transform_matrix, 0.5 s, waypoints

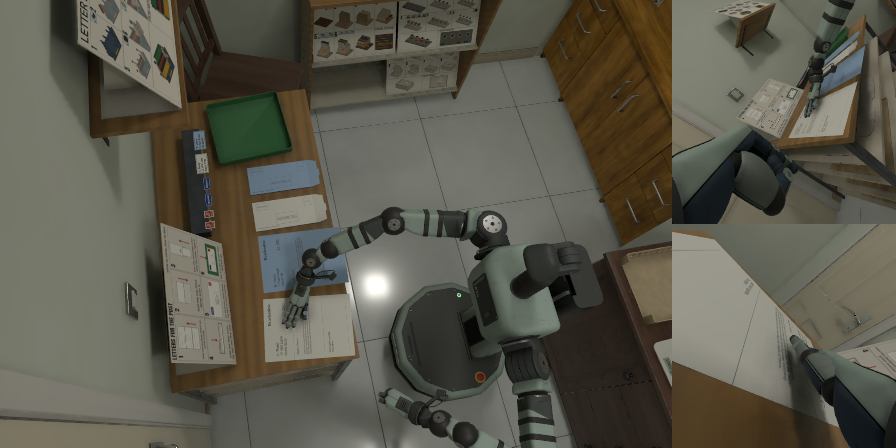R 684 -120 791, 12 18 -98, 50 84 22, 24, tips 47 87 62, 22 119 83, 4 129 85, -15 122 82. L 472 220 957, 26 -21 -94, -75 57 -34, 0, tips 18 -37 67, 15 -40 104, 5 -37 63, -9 -34 56. Base. Camera 750 282 2589, -13 -36 -93, -98 17 7
right matrix: -0.857 0.501 0.119 0.684 0.515 0.837 0.184 -0.120 -0.008 0.219 -0.976 0.791; gripper: 0.024; thumb: 0.047 0.087 0.062; index: 0.022 0.119 0.083; middle: 0.004 0.129 0.085; ring: -0.015 0.122 0.082
left matrix: -0.607 -0.750 0.263 0.472 -0.795 0.569 -0.211 0.220 0.008 -0.337 -0.941 0.957; gripper: 0.000; thumb: 0.018 -0.037 0.067; index: 0.015 -0.040 0.104; middle: 0.005 -0.037 0.063; ring: -0.009 -0.034 0.056
base: 0.000 0.000 0.000

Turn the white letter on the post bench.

right matrix: -0.857 0.502 0.116 0.683 0.515 0.838 0.180 -0.120 -0.006 0.214 -0.977 0.785; thumb: 0.047 0.088 0.063; index: 0.022 0.122 0.080; middle: 0.004 0.128 0.085; ring: -0.015 0.119 0.084
left matrix: -0.607 -0.750 0.263 0.472 -0.795 0.569 -0.211 0.219 0.008 -0.337 -0.941 0.956; index: 0.015 -0.040 0.105; ring: -0.008 -0.034 0.056
